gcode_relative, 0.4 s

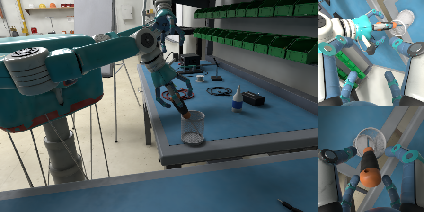R 533 170 164, 37 35 -86, 62 -78 -5, 64, tips 0 -39 123, 38 0 123, 0 39 123, -39 0 123. L 442 250 336, 48 -55 -69, -60 36 -71, 80, tips 0 47 123, 46 0 123, 0 -46 123, -46 0 123. Camera 874 -383 411, -56 73 -39, 80 59 -4

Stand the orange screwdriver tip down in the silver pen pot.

T1 G91 G1 X-21.2 Y-24.7 Z45.9 A0.0 B0.0 C0.0 S90.2
T1 M100 (thumb) 0.0 -7.3 0.0
T1 M100 (index) 6.7 0.0 0.1
T1 M100 (middle) 0.0 6.8 0.0
T1 M100 (ring) -6.7 0.0 0.0
T2 G91 G1 X0.0 Y0.0 Z0.0 A0.0 B0.0 C0.0 S79.7
